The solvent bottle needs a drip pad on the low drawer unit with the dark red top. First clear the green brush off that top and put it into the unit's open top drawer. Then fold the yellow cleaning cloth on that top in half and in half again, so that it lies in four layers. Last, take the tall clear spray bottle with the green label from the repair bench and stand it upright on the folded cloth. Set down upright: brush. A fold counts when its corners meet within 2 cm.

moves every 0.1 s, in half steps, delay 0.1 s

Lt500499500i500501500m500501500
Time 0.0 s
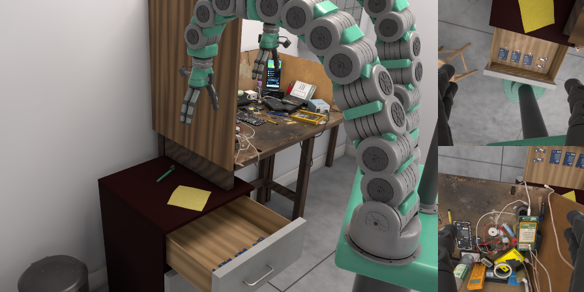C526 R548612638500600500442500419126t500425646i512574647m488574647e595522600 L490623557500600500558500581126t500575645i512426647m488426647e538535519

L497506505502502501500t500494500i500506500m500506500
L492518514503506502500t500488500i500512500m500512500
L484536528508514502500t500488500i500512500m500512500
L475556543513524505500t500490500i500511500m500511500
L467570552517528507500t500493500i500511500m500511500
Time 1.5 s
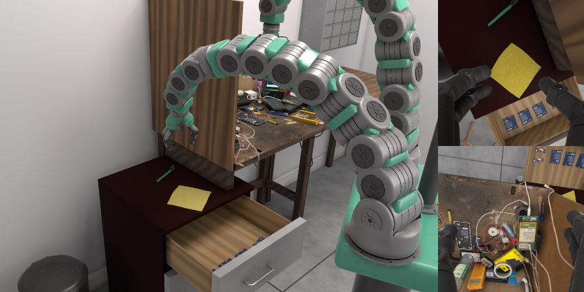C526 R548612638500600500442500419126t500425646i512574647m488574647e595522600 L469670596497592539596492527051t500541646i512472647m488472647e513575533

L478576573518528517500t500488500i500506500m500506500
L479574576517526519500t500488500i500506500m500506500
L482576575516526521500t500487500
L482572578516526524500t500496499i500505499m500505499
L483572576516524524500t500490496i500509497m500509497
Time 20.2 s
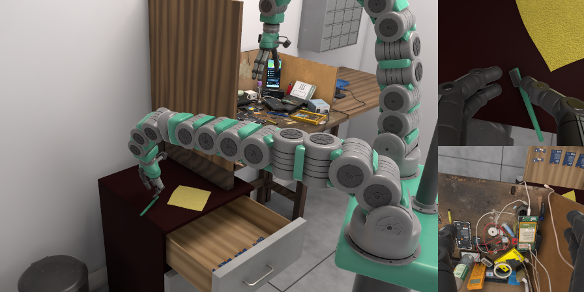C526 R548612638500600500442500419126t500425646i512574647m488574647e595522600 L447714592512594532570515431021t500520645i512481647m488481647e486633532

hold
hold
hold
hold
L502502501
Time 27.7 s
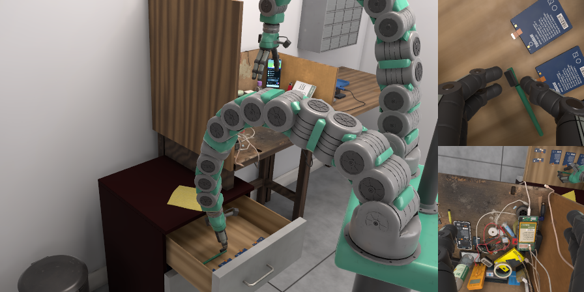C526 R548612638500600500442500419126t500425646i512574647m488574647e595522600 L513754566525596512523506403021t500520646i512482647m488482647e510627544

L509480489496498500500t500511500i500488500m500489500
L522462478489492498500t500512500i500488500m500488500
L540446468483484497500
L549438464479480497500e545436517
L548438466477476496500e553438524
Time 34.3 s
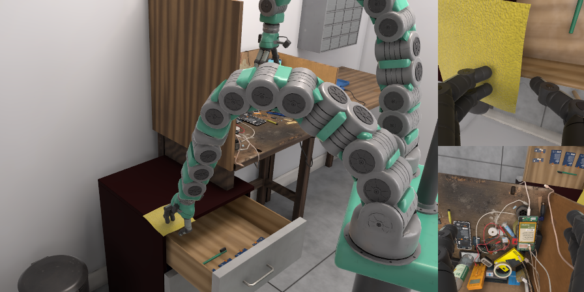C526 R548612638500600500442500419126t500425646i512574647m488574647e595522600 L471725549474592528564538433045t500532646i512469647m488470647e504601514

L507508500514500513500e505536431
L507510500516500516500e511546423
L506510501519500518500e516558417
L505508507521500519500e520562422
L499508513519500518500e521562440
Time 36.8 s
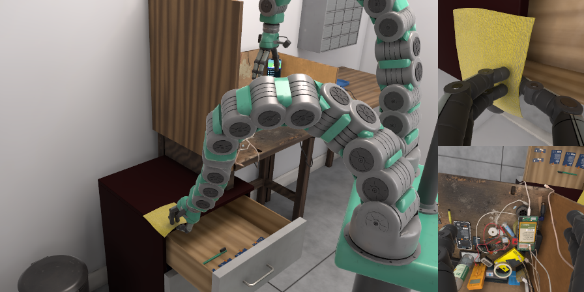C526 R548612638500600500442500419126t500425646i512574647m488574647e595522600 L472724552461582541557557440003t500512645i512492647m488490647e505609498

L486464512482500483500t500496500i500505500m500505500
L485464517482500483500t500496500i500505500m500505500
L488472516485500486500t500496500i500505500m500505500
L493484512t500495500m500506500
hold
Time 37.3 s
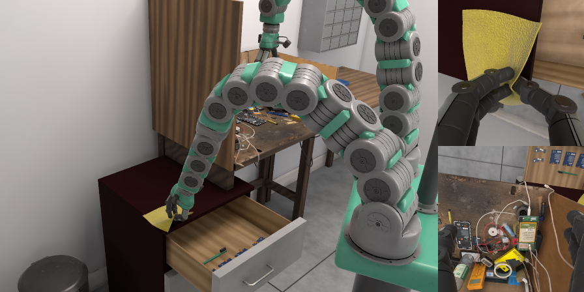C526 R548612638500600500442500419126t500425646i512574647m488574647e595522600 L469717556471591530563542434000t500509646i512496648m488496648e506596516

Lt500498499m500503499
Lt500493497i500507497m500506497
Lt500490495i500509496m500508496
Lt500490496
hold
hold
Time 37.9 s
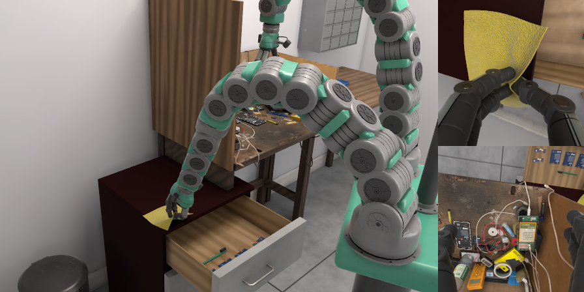C526 R548612638500600500442500419126t500425646i512574647m488574647e595522600 L469717555471591530563542434000t500508646i512497648m488497648e506596516

hold
L494492506494504494500
L486486515490508489500
L477482528483510485500
L473484535481508482500
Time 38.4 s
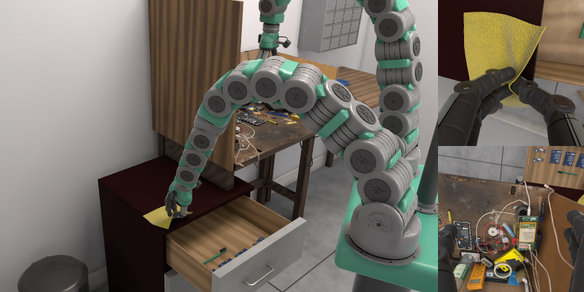C526 R548612638500600500442500419126t500425646i512574647m488574647e595522600 L467716557477594526562535430000t500508646i512497648m488497648e506594523

L474492540477506480500
L472500539477502480500
L472504539479500481500
L474514533480500483500
L476520530480500483500e471568541
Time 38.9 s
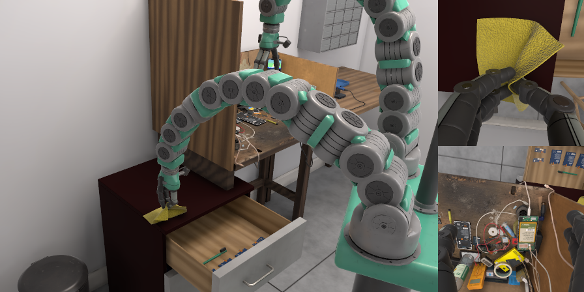C526 R548612638500600500442500419126t500425646i512574647m488574647e595522600 L461714566493599509563511424000t500508646i512497648m488497648e502599536

L480528523485500486500
L485532514489500491500
R500500500 L490528508
L495524509
L496510507500500500500t500493497i500506497m500506497
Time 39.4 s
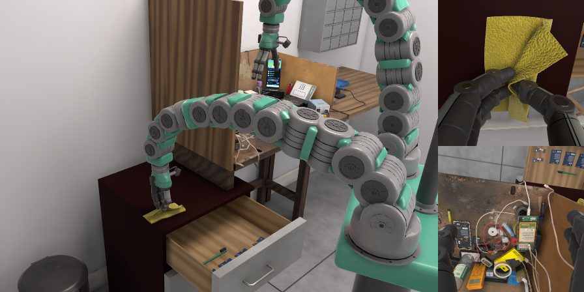C526 R548612638500600500442500419126t500425646i512574647m488574647e595522600 L457721571504600496564495423000t500508646i512497648m488497648e497616543

L497504505t500496498i500503498m500503498
L497502505t500501499i500496499m500496499
L494500506t500505499i500492499m500493499
L494498506t500503499i500494499m500495499
L494498506t500505500i500493500m500494500
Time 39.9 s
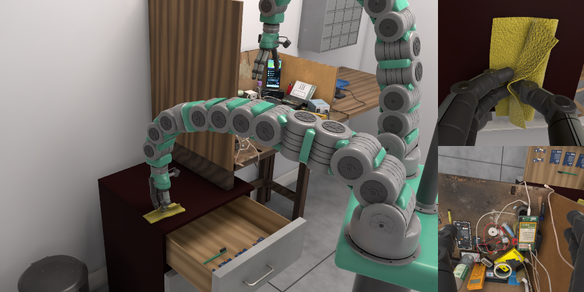C526 R548612638500600500442500419126t500425646i512574647m488574647e595522600 L456722573504600496564495423000t500510645i512493646m488493647e496619544

L493490508i500495500m500495500
L492476509t500505500i500495500m500495500
L493468508502504501500t500505500i500495500m500495500
L494468503504510500500t500510500i500490500m500490500
L495476497509518501500t500513500i500486500m500486500
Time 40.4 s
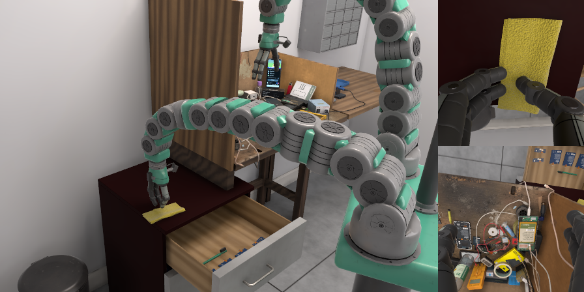C526 R548612638500600500442500419126t500425646i512574647m488574647e595522600 L454718575503600497563496422012t500515645i512486646m488486647e496617544

L493486491513526501500t500517500i500483500m500483500
L493492489517532503500t500517500i500482500m500482500
L493494489520534502500
L497498489520534502500
L494496490519532504500i500497500m500497500
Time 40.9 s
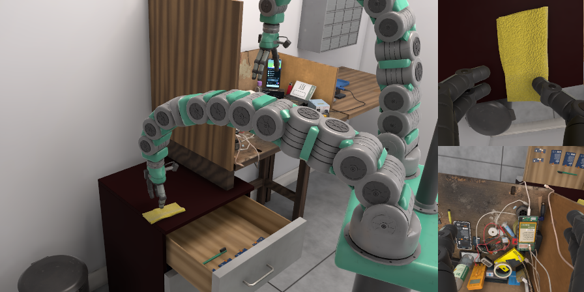C526 R548612638500600500442500419126t500425646i512574647m488574647e595522600 L452714573502599510540509409056t500537646i512464646m488464647e494609535

L497496489518532506500
L496496491518534506500
L496496491519534504500
L495500493519532504500
L496502491517532503500
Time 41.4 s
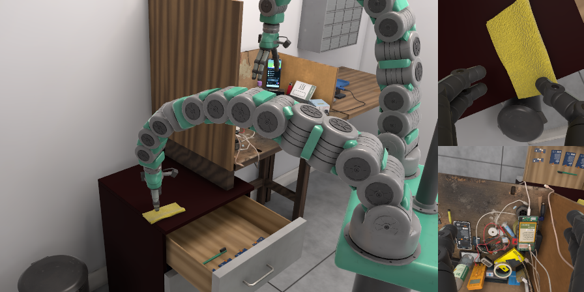C526 R548612638500600500442500419126t500425646i512574647m488574647e595522600 L451713571503597524513523404059t500539645i512463646m488463647e492607528

L498502492517534503500
L496500491518534501500
L495498493518534501500
L493500491517534503500
L495500488517534503500
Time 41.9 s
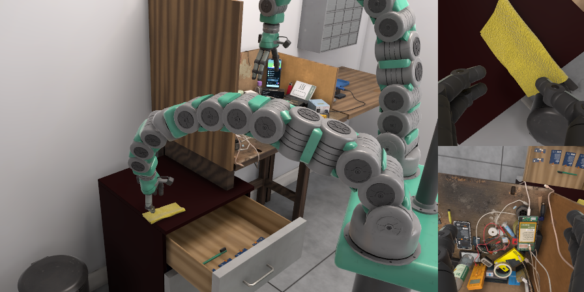C526 R548612638500600500442500419126t500425646i512574647m488574647e595522600 L450713569511592538481540410059t500539645i512463646m488463647e485611517

L494502487518534501500
L490502485518534501500
L491506483518534501500
L489508480517532503500
L487510479517532503500
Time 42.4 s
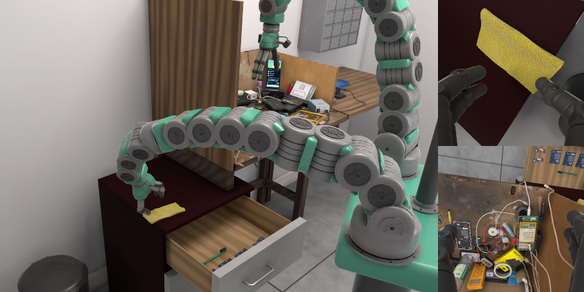C526 R548612638500600500442500419126t500425646i512574647m488574647e595522600 L449714566523586547455552427059t500539645i512463646m488463647e479620507

L486518476518532501500
L488522477515528502500
L491522481511522502500
L495516488506512501500
L498506496
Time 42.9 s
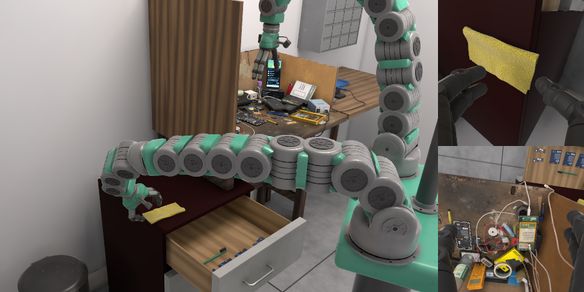C526 R548612638500600500442500419126t500425646i512574647m488574647e595522600 L446718560533580550438558447059t500539645i512463646m488463647e474635500

L502504501501502498500
hold
hold
hold
hold
L496510502501500503500t500501500i500499500m500499500e501500505
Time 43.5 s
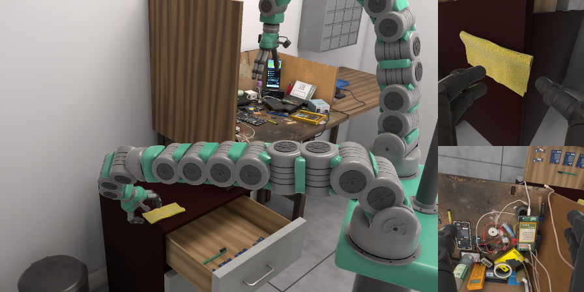C526 R548612638500600500442500419126t500425646i512574647m488574647e595522600 L446719560534580550438559449059t500539645i512463646m488463647e474637500

L494520506504500505500
L492534509506500506500
L488540509505500507500
L490536508503500506500
L495526504
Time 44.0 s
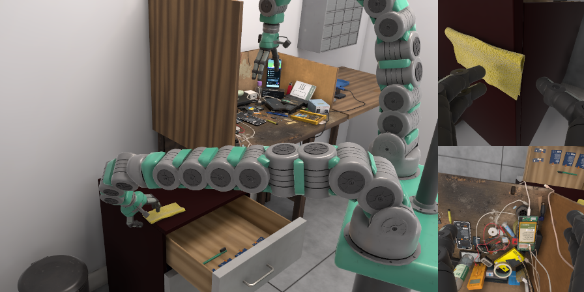C526 R548612638500600500442500419126t500425646i512574647m488574647e595522600 L444726562530579553435558451060t500539645i512462646m488462647e474644500

L498516499
L496506495
L492502493
L490498494
L495492497
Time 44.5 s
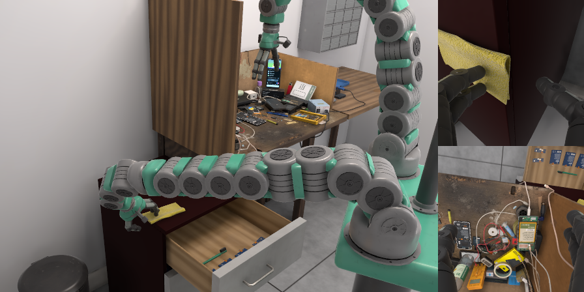C526 R548612638500600500442500419126t500425646i512574647m488574647e595522600 L443729562530579553435557451060t500539645i512462646m488462647e474648500

L503486502501502498500
L518490508501504494500
L529496514501504491500t500499500m500501500
L530500515499504490500i500501500
L523500511500504493500t500497500i500503500m500503500
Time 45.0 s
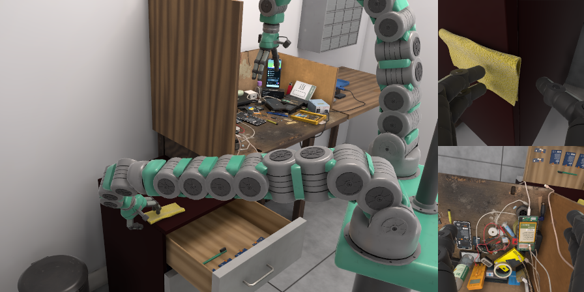C526 R548612638500600500442500419126t500425646i512574647m488574647e595522600 L446727563535578553436561453060t500539645i512462646m488462647e474648501

Li500502500m500502500
L502496501t500494500i500504500m500504500
L498496499497500501500t500496500i500504500m500504500
L497496498496500502500t500498500i500502500m500502500
L497496498t500494499i500505499m500505499
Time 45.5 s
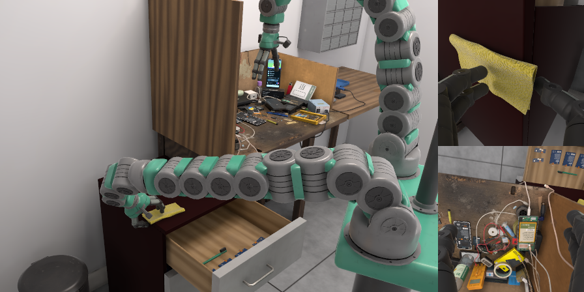C526 R548612638500600500442500419126t500425646i512574647m488574647e595522600 L448727564537577552437561453052t500534646i512465647m488466647e474648501

L497496498498500503500t500495500i500504500m500505500
L497498498t500495500i500505500m500505500
L498496496498500503500t500496500i500504500m500504500
Lt500495500i500504500m500505500
L498498499499500502500t500495500i500504500m500505500
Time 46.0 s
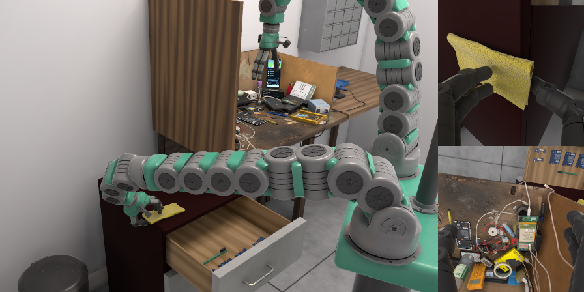C526 R548612638500600500442500419126t500425646i512574647m488574647e595522600 L447725563534580550435558452039t500528645i512471646m488472646e474643502

L497500498496500502500t500495500i500504500m500505500
L497498498t500496500i500506500m500505500
L498498499498500503500t500496500i500504500m500505500
L498498499t500496500i500506500m500505500
L498496499499500502500t500496500m500505500
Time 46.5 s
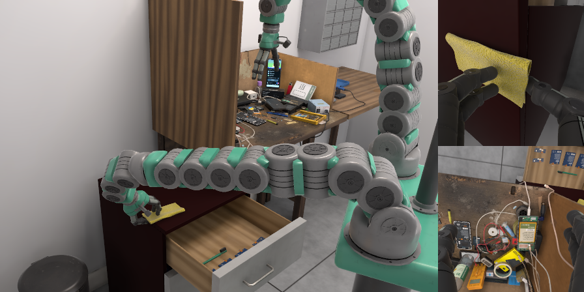C526 R548612638500600500442500419126t500425646i512574647m488574647e595522600 L447725563533581548434556451026t500521645i512477646m488479646e475641503

L497496498498500503500t500495500i500506500m500505500
Lt500495500m500505500
L498496499499500502500t500495500i500504500m500505500
L497498498497500501500t500501500i500504500m500505500
L498498499496500502500i500504500m500505500
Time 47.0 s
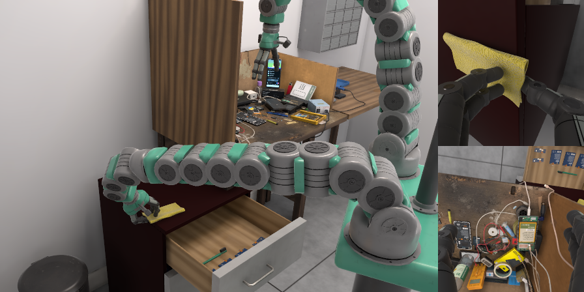C526 R548612638500600500442500419126t500425646i512574647m488574647e595522600 L446725562531582548433555450015t500516646i512484646m488485646e475639503

L500496500498500503500t500502500i500504500m500505500
L502490501497500505500i500504500m500505500
L507476504491500511500i500504500m500505500
L513462510486500520500i500504500m500505500
L515460511484500519500i500504500m500505500
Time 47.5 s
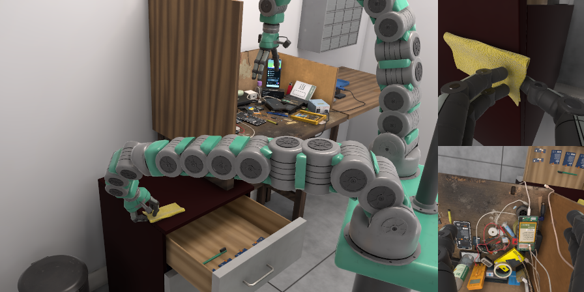C526 R548612638500600500442500419126t500425646i512574647m488574647e595522600 L447721563526586543429547447009t500518646i512489646m488493647e478626508

L516472509487500514500i500504500m500505500
L507486504493500508500i500504500m500505500
Li500505500m500504500
L499498502i500505500
Li500505500
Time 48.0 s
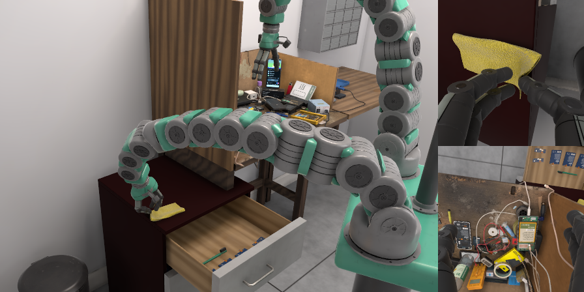C526 R548612638500600500442500419126t500425646i512574647m488574647e595522600 L449717564518591537426537444003t500518646i512495647m488499647e482617512

L499498502t500498499i500501499m500502499
Lt500494498i500502498m500504498
Lt500492498i500503498m500505498
L499498502t500494498m500504498
hold
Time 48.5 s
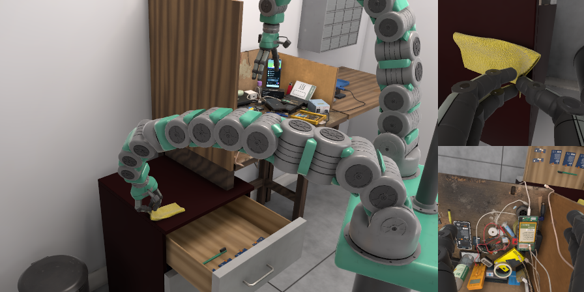C526 R548612638500600500442500419126t500425646i512574647m488574647e595522600 L449716564518591537426537444000t500512644i512500645m488503645e482617512

Lt500497499
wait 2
L496506495i500501500
L491510492501498498500
L485516486505496496500
L482522483506494494500
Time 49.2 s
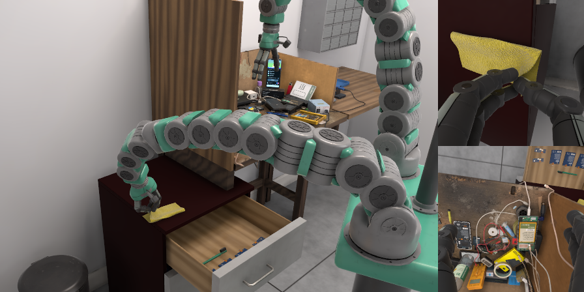C526 R548612638500600500442500419126t500425646i512574647m488574647e595522600 L448717564518591537426537444000t500511644i512500645m488503645e481618511

L486524480504496493500
L490522482504498493500
L489514484
L489510484503500499500
L494506487
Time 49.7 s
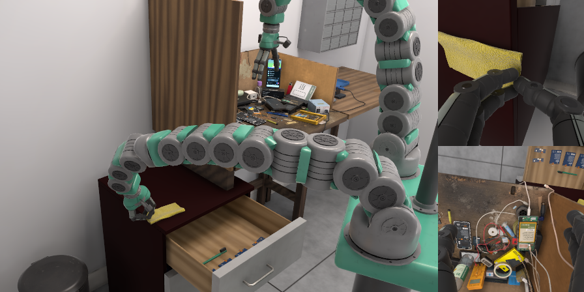C526 R548612638500600500442500419126t500425646i512574647m488574647e595522600 L444722559521589541430543444000t500511644i512501645m488503645e477627505

L496504491
L499502497m500498499
Lt500501500i500498500m500496500
hold
hold
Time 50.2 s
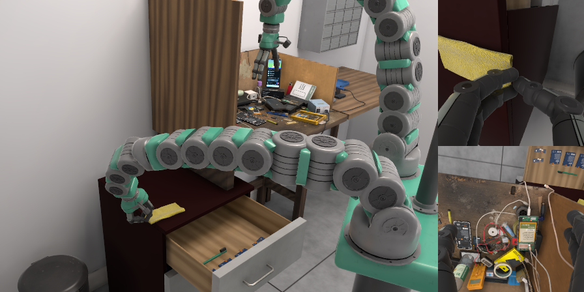C526 R548612638500600500442500419126t500425646i512574647m488574647e595522600 L443723557521588542429544444000t500512644i512500645m488500645e476628504

Lt500497499i500502499m500505499
Lm500506499
Lt500502502i500499502m500499502
L501502498t500499502i500498502m500496501
Li500497502m500495501
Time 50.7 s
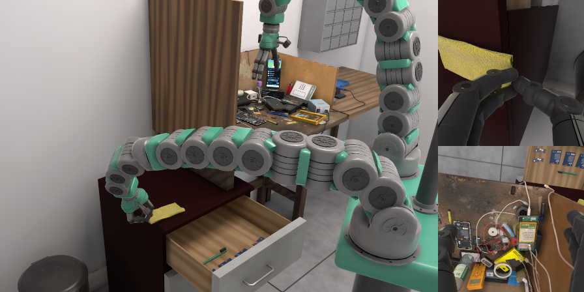C526 R548612638500600500442500419126t500425646i512574647m488574647e595522600 L443723557521588542429544444000t500512645i512499646m488501646e476628504

Lt500496500i500501500m500500501
Lt500495500i500502500m500502500
Lt500495500
Lt500503500i500490500m500490499
L500498500t500509499i500484500
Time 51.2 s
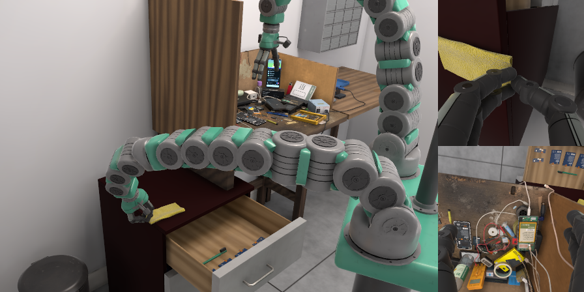C526 R548612638500600500442500419126t500425646i512574647m488574647e595522600 L443723557521588542429544444000t500508646i512497647m488497647e476628504

L500494500t500514499i500479500m500484499
L502492501t500518500i500481500m500481500
L501492503498500499500i500486500m500483501
L501494503496500500500
L501498505494502499500m500494500
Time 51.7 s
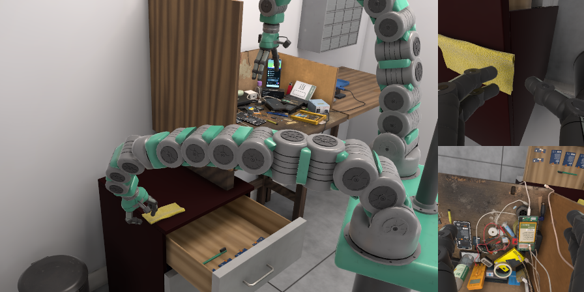C526 R548612638500600500442500419126t500425646i512574647m488574647e595522600 L443721558521589541430543443036t500528646i512474647m488475647e477627505

L504500509489504498500
L503502511487504499500
L503504511486504501500
L506506510486506501500
L503504511486506501500
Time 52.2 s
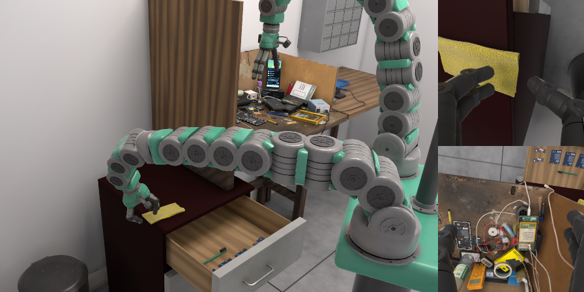C526 R548612638500600500442500419126t500425646i512574647m488574647e595522600 L444722560523593529428537442039t500529646i512472647m488472646e478630512

L502502513486504501500
L503504511487504499500
L504508509491502499500
L505514507496500500500
L505514503497500501500
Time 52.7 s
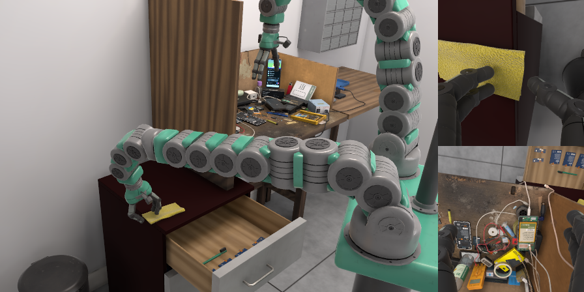C526 R548612638500600500442500419126t500425646i512574647m488574647e595522600 L445724562524595520426531440039t500529646i512472647m488472646e479635518

L503514502
L499510502
hold
L498504499500498500500
L498504496500496500500
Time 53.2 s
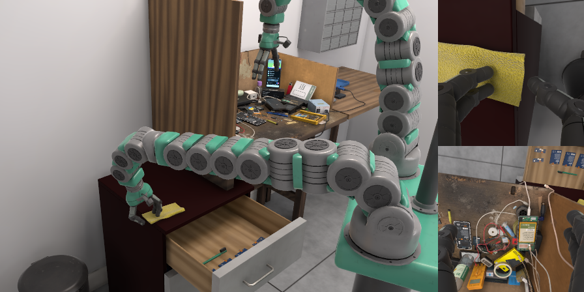C526 R548612638500600500442500419126t500425646i512574647m488574647e595522600 L445726562524595520426531440040t500529646i512471647m488472646e479637519

L495502493500492500500
L493502489500488500500
L493502489499488502500i500502500
L493502491499490502500
Li500503500m500502501
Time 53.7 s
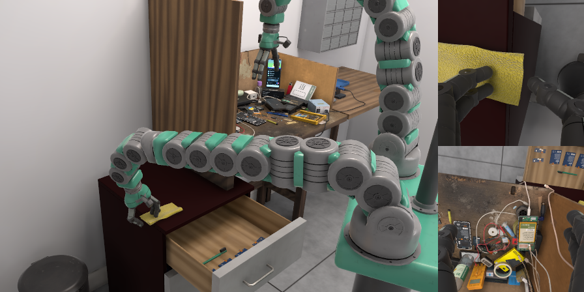C526 R548612638500600500442500419126t500425646i512574647m488574647e595522600 L444726560522595522432531434041t500529646i512470647m488471646e479634517

L499502497500498500500
hold
Li500503499
hold
L502502501t500505500i500497500m500497500
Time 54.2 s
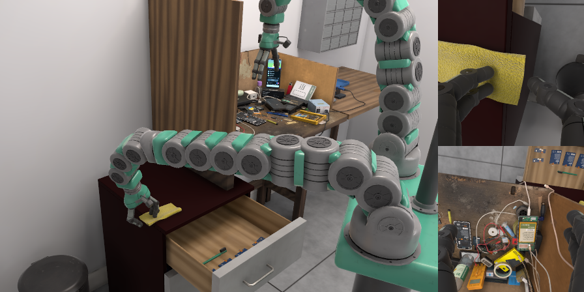C526 R548612638500600500442500419126t500425646i512574647m488574647e595522600 L444726560522595522432531433040t500529646i512473646m488471647e479634516

L502496501t500511500i500488500m500490499
L502494501504500498500t500511500i500486500m500488499
L503494502511500493500i500490500
L504502500518500490500i500496500m500496500
L506508501523502488500
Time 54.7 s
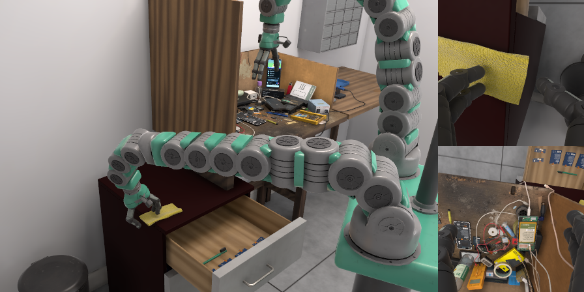C526 R548612638500600500442500419126t500425646i512574647m488574647e595522600 L444725560526592528434539436063t500540646i512461646m488460647e477635513

L509510505524502486500m500501500
L509510508525500485500
L515510514521500484500e495560476
L520508517516500489500e500538493
L518502517510500492500t500499500e502514504
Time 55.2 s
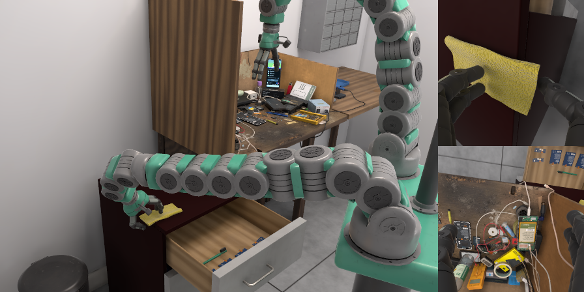C526 R548612638500600500442500419126t500425646i512574647m488574647e595522600 L448727563537581545439558445063t500540646i512461646m488460647e475648505

Lt500496500i500503500m500503500
L502498501500500500500t500498500i500502500m500502500
L498498496498500503500t500495500i500505500m500505500
L498496496t500495500i500505500m500505500
L496496495496500502500t500495500i500505500m500505500
